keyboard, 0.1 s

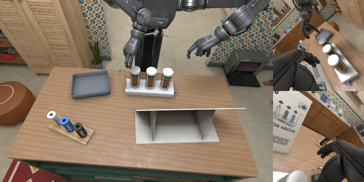R -5 529 572, 0 100 0, -51 0 -86, 74, tips 13 -4 104, 20 82 106, 5 82 105, -8 34 55, -18 33 50. L 291 470 555, 2 100 0, 100 -2 5, 74, tips 13 4 104, 20 -82 105, 5 -82 105, -8 -34 56, -18 -33 50. Base. Camera 775, 1 80 59, 100 -2 0

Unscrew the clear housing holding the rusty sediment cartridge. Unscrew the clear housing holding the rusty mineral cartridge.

R> d1 f5 w3 e1 L> a14 f11 w2 e11 x1
